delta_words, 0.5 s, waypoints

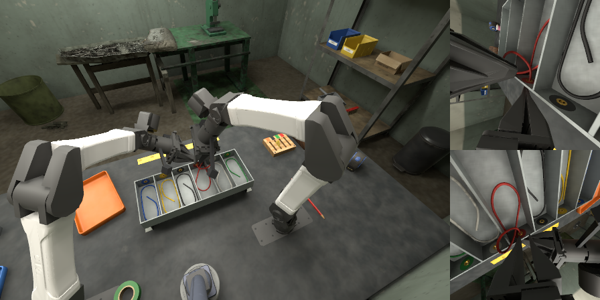R -91 520 405, -46 87 16, -86 -39 -33, 16. L -109 554 439, 83 52 19, -48 85 -20, 0. Camera 1443, 0 75 66, 100 0 0

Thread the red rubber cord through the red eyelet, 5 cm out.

R right 73 up 42 away 22 tipaway 2 cw 8 tipleft 11 close 1 L left 11 down 3 away 26 tipaway 1 ccw 2
